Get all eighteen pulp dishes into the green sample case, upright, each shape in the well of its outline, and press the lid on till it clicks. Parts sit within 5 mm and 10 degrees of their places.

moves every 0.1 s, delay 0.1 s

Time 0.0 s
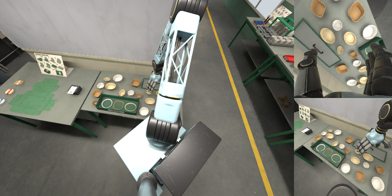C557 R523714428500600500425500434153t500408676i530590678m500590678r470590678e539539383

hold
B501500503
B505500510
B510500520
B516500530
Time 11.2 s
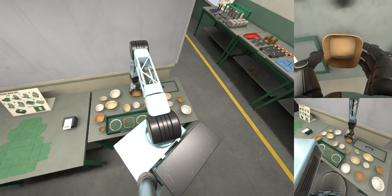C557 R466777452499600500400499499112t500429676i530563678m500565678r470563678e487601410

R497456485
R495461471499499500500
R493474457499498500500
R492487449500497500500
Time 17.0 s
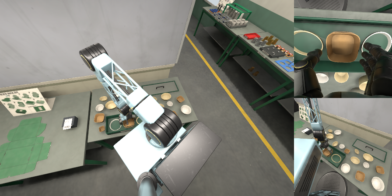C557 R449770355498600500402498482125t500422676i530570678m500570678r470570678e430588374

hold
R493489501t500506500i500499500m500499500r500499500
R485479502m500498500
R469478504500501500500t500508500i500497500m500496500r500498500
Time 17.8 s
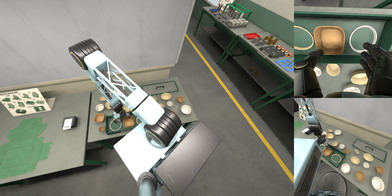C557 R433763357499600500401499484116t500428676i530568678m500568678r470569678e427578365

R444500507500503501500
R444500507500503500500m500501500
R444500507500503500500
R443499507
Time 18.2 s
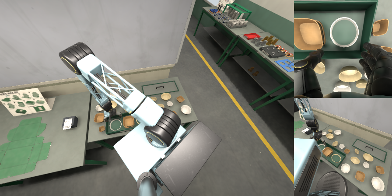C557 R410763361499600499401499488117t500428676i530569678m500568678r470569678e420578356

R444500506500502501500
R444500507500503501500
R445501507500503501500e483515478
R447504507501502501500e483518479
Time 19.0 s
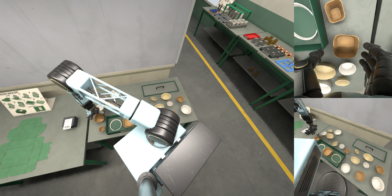C557 R368766366500600500400500495117t500428676i530569678m500569678r470569678e407591340

hold
R500500500
hold
hold
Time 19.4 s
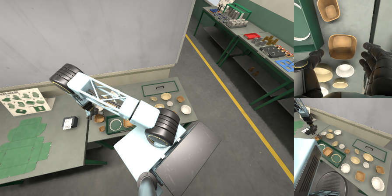C557 R365769366499600500400499495117t500428676i530569678m500569678r470569678e406594340

R500510501
R499519501
R499524501
R498520502
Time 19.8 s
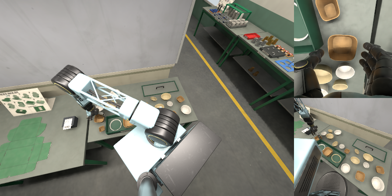C557 R365773366499600500400499495117t500428676i530569678m500569678r470569678e405598341

R499516501
R500511500
R501506500
R501502500
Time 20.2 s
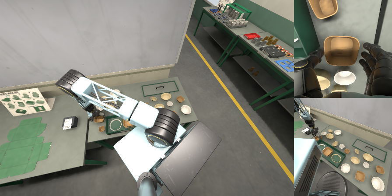C557 R364780367499600500400499495117t500429676i530569678m500569678r470569678e405605341

hold
Rt500500499
Rt500501499i500498500m500498500r500499500
Rt500505500i500495500m500494500r500496500
Rt500504500
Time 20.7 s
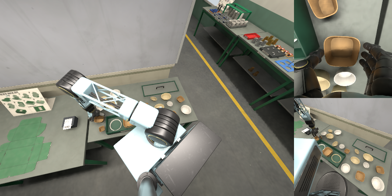C557 R364781367499600500400499495115t500430676i530569678m500569678r470569678e405605341

Ri500495500m500494500r500496500
Rt500502500i500495500m500494500r500496500
Rt500502500i500495500m500494500r500496500
Rt500498500i500495500m500499500r500495500
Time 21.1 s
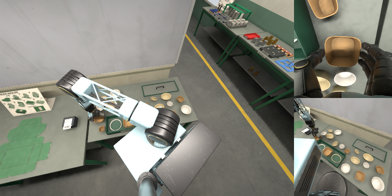C557 R364781367499600500400499495105t500433676i530562678m500562678r470563678e405605342

Ri500495500r500495500
Ri500495500r500495500
Ri500495500r500495500
Ri500500501r500495500
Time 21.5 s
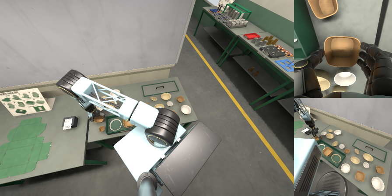C557 R364781367499600500400499495107t500431676i530557678m500561678r470558678e405605342

Ri500501500r500495500
Rr500499500
Rt500508501i500497500m500498501
Rt500511501i500496500m500496501r500498500
Rt500511500r500497500
Ri500495500m500496500r500495500
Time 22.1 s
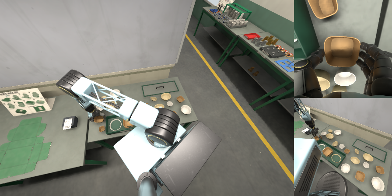C557 R364781367499600500400499495104t500433676i530557678m500560678r470556678e405605342

hold
Rr500494500
R500498500
R500488500
R500476500
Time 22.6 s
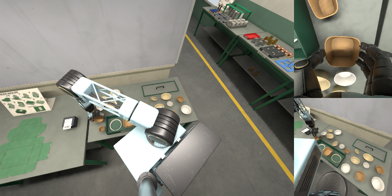C557 R364780366499600500400499495101t500435676i530557678m500559678r470556678e405605342

R502461500
R509454499
R523455498500499500500
R538464495
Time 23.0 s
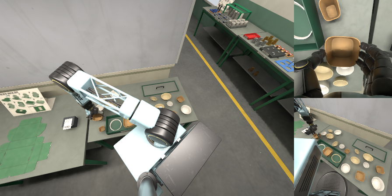C557 R366764366498600500400498495101t500435676i530557678m500559678r470556678e407592341

R551479494500498499500
R557492493500497499500
R560500493500497499500
R559500493499497500500
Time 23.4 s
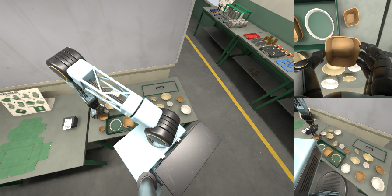C557 R387757364498600501400498491101t500435676i530557678m500559678r470556678e414577345

R560500493499497500500
R560500494500497499500
R559500493500498499500
R558500492500498499500
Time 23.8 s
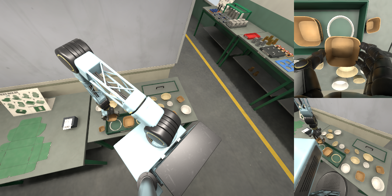C557 R411757361498600500401498487101t500435676i530556678m500559678r470556678e421572354

R559500493499497499500
R559501493499497499500e521502528
R557504494500497499500e520508529
R551508494e516514526
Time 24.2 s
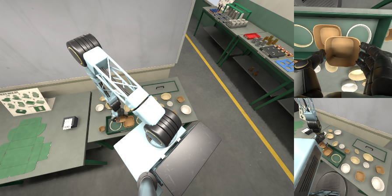C557 R435757357498600500401498483101t500435676i530556678m500559678r470556678e429572364

R537514495500499500500e508520520
R523518497e502523514
R510514499
hold
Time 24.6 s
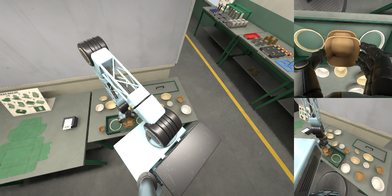C557 R449763356498600500402498482101t500435676i530556678m500559678r470556678e434579373

R500500500
hold
hold
hold
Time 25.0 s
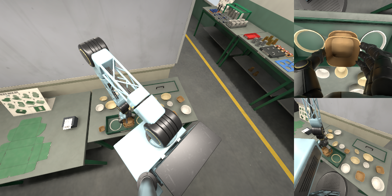C557 R449763356498600500402498482101t500435676i530556678m500559678r470556678e433581374

R500509499500499500500
R501519498
R501523498
R501520499
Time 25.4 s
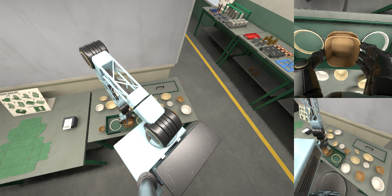C557 R449768355499600500402499481101t500435676i530556678m500559678r470556678e432585374

R501514499
R500510500
R500505500
hold
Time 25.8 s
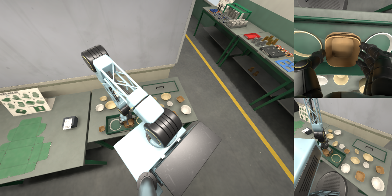C557 R449774355499600500402499481101t500435676i530556678m500559678r470556678e431592375

hold
Rt500495500i500505500m500505500r500505500
Rt500494499
Rt500494499
Rt500494499i500505500m500505500r500505500
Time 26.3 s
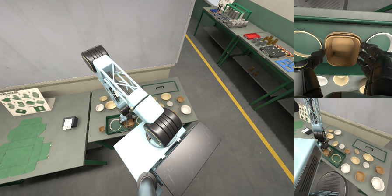C557 R449774355498600500402498481108t500432675i530560678m500563678r470559678e431592376

Rt500498500i500505500r500505500
Ri500505500m500504500r500505500
Rt500500501i500504500r500505500
Ri500503500m500502500
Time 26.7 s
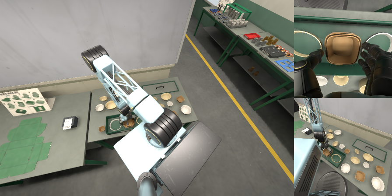C557 R449774355498600500402498481116t500429675i530566678m500567678r470565678e431592376

Ri500503500r500503500
Rt500499501r500502500
hold
Rt500498500
R501498500t500503500i500499500m500499500r500499500
R502487500t500505500m500500499r500499500
R506475501t500508500i500498500m500498500r500498500
R521471503500499500500t500501500i500501500m500501500r500501500
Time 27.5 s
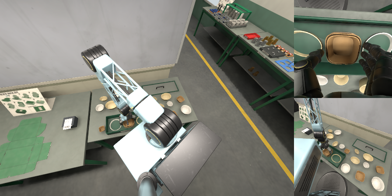C557 R450772355498600500402498481115t500429676i530568678m500567678r470567678e431590375

R537476506500498500500t500502500i500498500m500499500r500499500
R550487508t500498500i500499500r500500499
R555496509500498500500i500499500m500499500
R556500509500498500500
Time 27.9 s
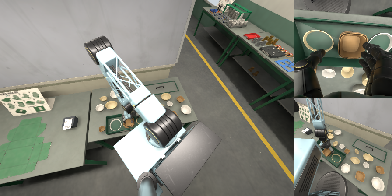C557 R462763357498600500402498479112t500432676i530567678m500567678r470567678e440582381

R557500509500498500500r500501500e539510532
R557500509500498500500e543509532
R557500509500498499500e544509529
R556500509500498499500e543510525
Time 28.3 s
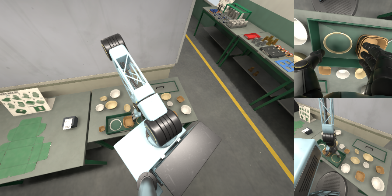C557 R485762361498600500403498476112t500431676i530567678m500567678r470567678e456586394

R556500508500498500500
R556500508500497500500
R557500509
R556500509500498499500
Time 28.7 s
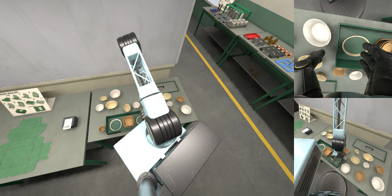C557 R508762364498600500404498473113t500431676i530567678m500567678r470568678e475590404

R556500509500498499500
R556500509500498499500
R557500509500498500500e556500510
R557500509500498500500e557499507
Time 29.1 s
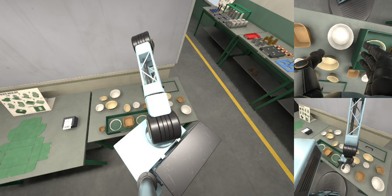C557 R531762367498600499405498469113t500431676i530567678m500567678r470568678e495591410

R557500509500498500500e556498504
R556500509500498499500e553497501
R555501509500498499500e554497498
R552504508500498499500
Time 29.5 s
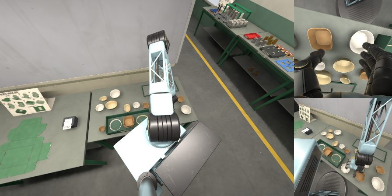C557 R554763371498600499406498466113t500431676i530567678m500567678r470568678e519591412

R548508507500498500500
R535514506
R521517504
R508512502
